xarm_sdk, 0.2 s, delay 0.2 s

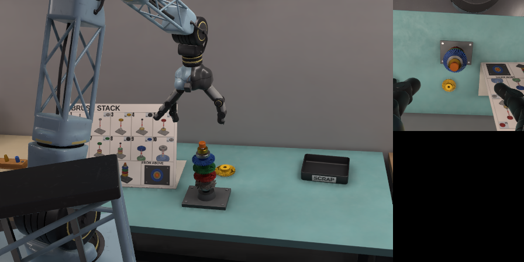R 535 -382 310, 0 0 -100, 41 91 0, 124, tips 0 -76 176, 30 123 159, 0 71 178, -30 123 159. Camera -808 -191 975, 88 -12 -47, -18 -98 -8
arm.set_servo_cartesian([534.8, -382.1, 310.0, 179.9, -0.2, 156.1])
arm.set_gripper_position(692)
arm.move_thumb(0.0, -76.0, 176.0)
arm.move_index(30.3, 122.7, 158.9)
arm.move_middle(0.0, 71.4, 177.9)
arm.move_ring(-30.3, 122.7, 158.9)

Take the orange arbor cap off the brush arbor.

arm.set_servo_cartesian([536.4, -380.7, 288.9, 179.9, 0.0, 156.1])
arm.set_gripper_position(544)
arm.move_thumb(0.0, -65.2, 175.8)
arm.move_index(30.3, 124.9, 157.3)
arm.move_middle(0.0, 53.3, 178.0)
arm.move_ring(-30.3, 124.9, 157.3)
